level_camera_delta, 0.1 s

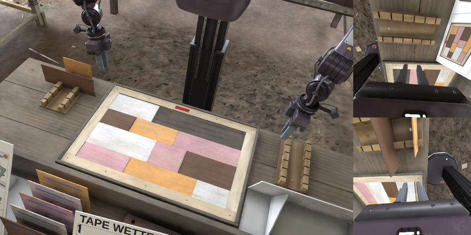R -213 862 1065, 16 97 -18, 34 12 93, 24. L 445 831 740, -19 98 -3, -33 -9 -94, 24. Base. Camera 979, 7 73 68, 100 -9 0

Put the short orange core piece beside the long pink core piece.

R454499520504499496500 L500500500 B500500500
